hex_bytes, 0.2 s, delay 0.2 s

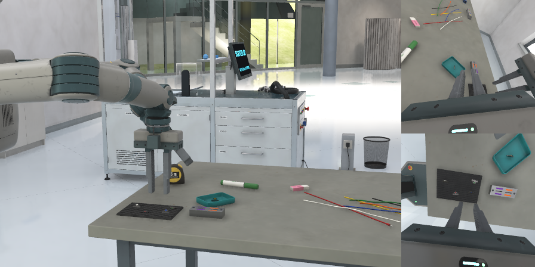R -121 422 1463, -1 100 -1, 96 1 -28, 33. L -47 374 1622, 56 59 -58, -23 -56 -79, 19. Camera 507, 0 18 98, 100 1 0

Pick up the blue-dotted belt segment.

8068048A7800800800BD87FF804804800800800DA2
